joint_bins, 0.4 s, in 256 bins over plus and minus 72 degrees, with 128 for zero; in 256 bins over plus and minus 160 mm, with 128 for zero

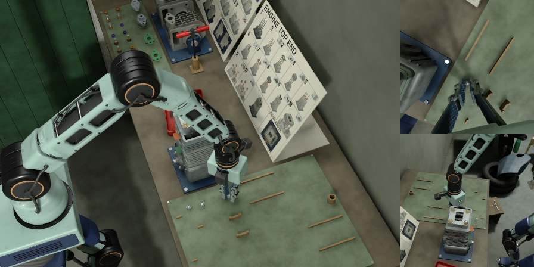R joints 2 49 1 104 -2 27 -46, 516 -15 22, 1 0 -100, 71 -70 1, 12. Torso joints 400. Base. Camera 258 -830 1469, 14 58 -80, 95 -31 -7

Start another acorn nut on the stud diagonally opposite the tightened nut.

129 124 129 129 126 131 125 0 128 128 128 128
